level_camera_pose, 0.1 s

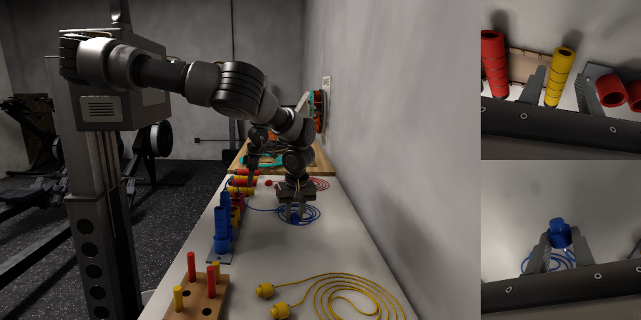R 159 404 782, 0 98 19, -100 2 -10, 29. L 33 406 1129, -17 98 2, -14 0 -99, 42. Base. Camera 474, -1 26 96, 100 2 0
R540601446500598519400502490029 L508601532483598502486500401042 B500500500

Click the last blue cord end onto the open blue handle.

R530592442501589545400504495000
